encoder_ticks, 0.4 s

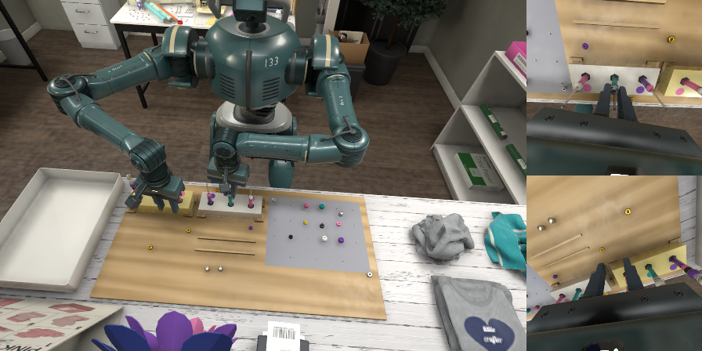R joints 92 48 -95 107 -90 86 69, 442 -199 941, 0 0 -100, -16 -99 0, 32. L joints 86 10 -93 103 -95 87 84, 359 -38 916, 0 -1 -100, -17 -98 1, 13. Torso joints 391. Base. Camera 886 74 1647, -64 -2 -77, -6 100 3
3091,2593,963,3268,1023,3025,2829,32,3022,2163,987,3225,964,3034,2998,13,391,0,0,2048

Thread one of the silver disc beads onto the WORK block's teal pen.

3091,2593,963,3268,1023,3025,2829,28,3022,2163,987,3225,964,3035,3001,32,391,0,0,2048
